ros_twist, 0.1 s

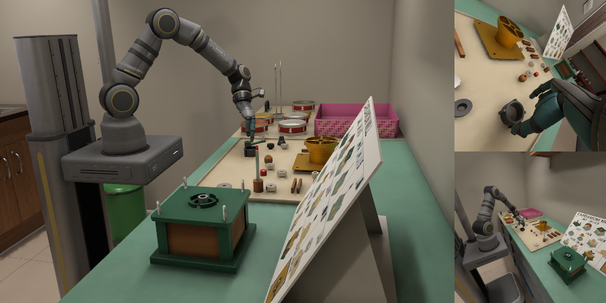R 415 190 870, 0 0 -100, 38 -93 0, 40, tips 13 3 105, 12 75 105, 5 36 62. Base. Camera 707 -1046 1203, -28 92 -29, 96 27 -6

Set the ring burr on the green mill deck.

twist: {linear: {x: 0.010, y: -0.012, z: -0.054}, angular: {x: -0.01, y: 0.00, z: -0.09}}
gripper: {position: 0.040}
thumb: {thumb_x: 0.000, thumb_y: 0.000, thumb_z: 0.000}
index: {index_x: 0.000, index_y: 0.000, index_z: 0.000}
middle: {middle_x: 0.000, middle_y: 0.000, middle_z: 0.000}
cmd_vel: {linear: {x: 0.000, y: 0.000}, angular: {z: 0.00}}
